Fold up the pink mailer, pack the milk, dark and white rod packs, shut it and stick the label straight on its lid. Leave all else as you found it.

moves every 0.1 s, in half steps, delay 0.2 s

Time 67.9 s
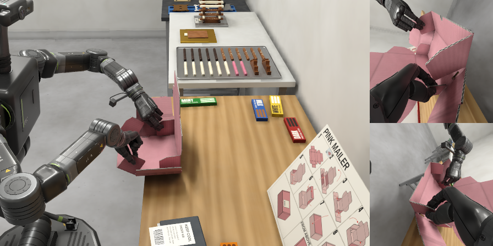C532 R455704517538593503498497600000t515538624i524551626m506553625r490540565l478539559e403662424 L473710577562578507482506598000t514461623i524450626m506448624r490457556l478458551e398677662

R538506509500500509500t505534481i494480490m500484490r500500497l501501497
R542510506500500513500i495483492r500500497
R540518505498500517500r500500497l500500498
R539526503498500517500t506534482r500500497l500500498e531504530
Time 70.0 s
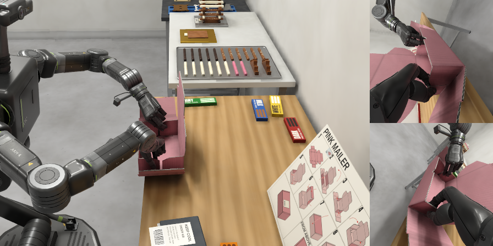C532 R473712519518598501502498600000t513539623i523549625m507553625r490543556l478541551e416665437 L479710576562578503487506599000t514461624i523450625m506448624r490457556l478458551e401677660

R524508501498508499500 L546506502500510500500
R521508500498506499500 L537506504501506498500e516494486
Rt513534482i494480489 L522510501502502488500
R506506497498502499500 L509510500503500477500
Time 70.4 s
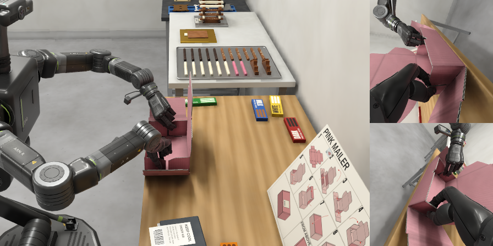C532 R478712520518598500508498600000t513539623i523549625m507552625r490543556l478541551e418665439 L487710577563578499493506600000t514461624i523450625m506448624r490457556l478458551e405676657

L500512500503498468500
L497510501503498465500
L496510498501498464500
R496508498 L496508498502498462500
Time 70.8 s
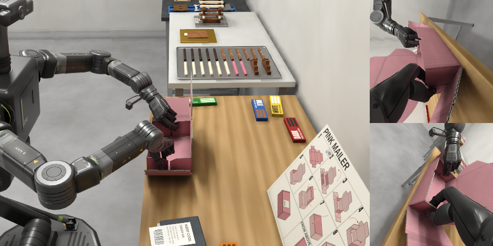C532 R479712520518598500509498600000t513539623i524549625m507552625r490543556l478541551e418665439 L489711577576566501493506600000t514461624i523451625m506448625r490457556l478458551e402679659

L498508499502498462500
L498508499503498465500
L498506499503498477500
hold
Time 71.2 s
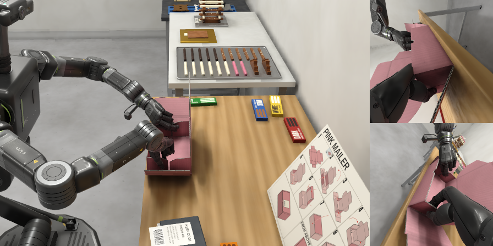C532 R479712520518598500509498600000t513539623i524549625m507552625r490543556l478541551e418665439 L489710576588547502494508600000t516461624i523451625m506448625r490457556l478458551e396688659

Rt514534482i493479489m498482489
hold
hold
R499508497t508518493i497489495m499491495
